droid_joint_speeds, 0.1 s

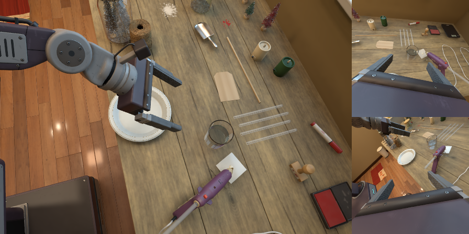R joints 29 22 97 51 83 78, 444 -167 1020, 21 77 -61, 86 -44 -26, 110. L joints 5 24 93 42 24 125, 627 161 1000, 69 -22 -69, -30 -95 0, 110. Torso joints 551. Camera 527 -43 1477, 18 33 -93, 96 -28 9

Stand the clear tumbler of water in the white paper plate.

[0.00, 0.00, 0.00, 0.00, 0.00, 0.00, 0.00, -0.16, 0.76, -0.62, 0.16, -0.14, -0.12, 0.00, 0.000]
